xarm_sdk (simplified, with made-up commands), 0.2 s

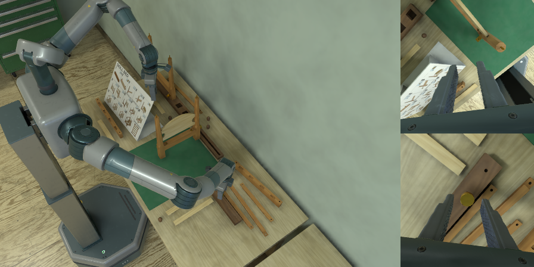R 578 -506 855, 0 0 -100, 87 50 0, 47. L 490 -14 1204, 0 0 -100, -57 -82 0, 33. Base. Camera 5 -1095 2448, 35 49 -80, 83 -56 2
right.set_servo_cartesian([577.9, -506.2, 855.2, -179.8, -0.1, 119.8])
right.set_gripper_position(310)
left.set_servo_cartesian([489.6, -13.5, 1203.7, 180.0, 0.0, -34.8])
left.set_gripper_position(220)
base.move(0.0, 0.0, 0.0)

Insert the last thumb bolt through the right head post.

right.set_servo_cartesian([577.8, -505.5, 845.7, -179.9, -0.1, 119.8])
left.set_servo_cartesian([489.5, -13.7, 1203.8, 180.0, 0.0, -34.8])
base.move(-0.1, 0.2, 0.0)
